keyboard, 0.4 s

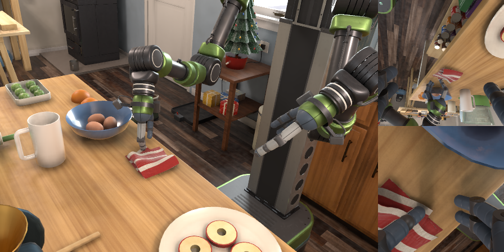R -103 508 797, 1 99 10, 4 -10 99, 38, tips 0 -29 146, 12 25 147, -12 25 147. L 207 366 604, -56 77 32, -51 -2 -86, 113, tips 0 66 146, 12 -64 147, -12 -64 147. Camera 532, 3 50 87, 100 -6 0

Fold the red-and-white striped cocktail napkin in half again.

R> a3 r18 s22 k1 q7 z23 thumb 0 1 1 index 0 3 0 middle 0 3 0 L> a45 f18 w40 k4 q2 j3 x33 thumb 0 -16 0 index 0 15 0 middle 0 14 0
